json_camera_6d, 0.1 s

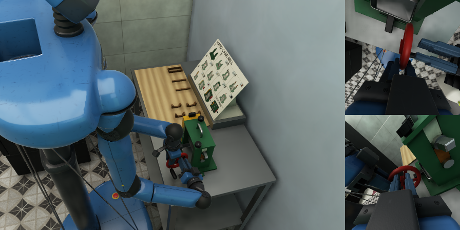R 50 220 1316, -33 -58 74, 80 24 55, 17. L -10 214 1325, -8 64 76, 41 72 -56, 19. Base. Camera 1253, 6 -68 -73
{"right": {"position": [0.050, 0.220, 1.316], "rotation": [0.498, -0.775, -0.388, 0.801, 0.241, 0.547], "gripper": 0.017}, "left": {"position": [-0.010, 0.214, 1.325], "rotation": [0.910, -0.264, 0.318, 0.406, 0.720, -0.563], "gripper": 0.019}, "base": [0.000, 0.000, 0.000]}

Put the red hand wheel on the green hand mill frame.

{"right": {"position": [0.048, 0.221, 1.316], "rotation": [0.478, -0.760, -0.440, 0.810, 0.187, 0.556], "gripper": 0.040}, "left": {"position": [-0.013, 0.206, 1.317], "rotation": [0.917, -0.252, 0.307, 0.390, 0.725, -0.568], "gripper": 0.000}, "base": [0.000, 0.000, 0.000]}
